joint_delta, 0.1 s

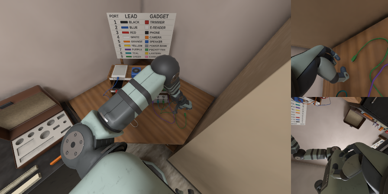R joints -15 49 120 112 18 -69 31, 151 -54 982, 33 26 91, -35 93 -14, 14, tips 15 21 91, 14 58 92, 6 36 62, -9 34 55. L joints 115 -9 -2 89 -23 8 -47, 576 80 890, 18 15 -97, -57 82 2, 13, tips 14 -21 90, 14 -58 92, 5 -37 63, -8 -34 56. Torso joints 783. Base. Head 39 52. Camera 111 46 1510, 48 40 -78, 64 -77 0

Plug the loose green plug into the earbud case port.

R501500499500501500498501t501499500i500499500m500500500r500500499 L400494503362523469518499t500499500i499500500m500500500r500500499 B500500500
